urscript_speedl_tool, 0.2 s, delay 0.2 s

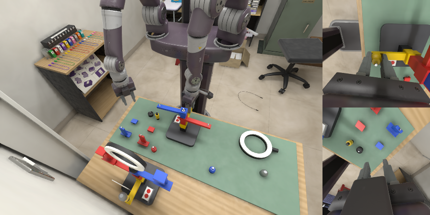R -224 569 512, 0 100 0, -91 0 -42, 36. L 86 670 513, -3 100 -3, -56 -4 -83, 27. Base. Camera 765, -8 78 62, 99 11 0

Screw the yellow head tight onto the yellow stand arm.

speedl(in_tool([0.000, 0.000, 0.000, 0.00, 0.00, 0.00]), a=5) # right
rq_move(157) # right
speedl(in_tool([0.000, 0.003, 0.002, -0.03, 0.02, 0.81]), a=5) # left
rq_move(194) # left
set_base([0.000, 0.000, 0.00])
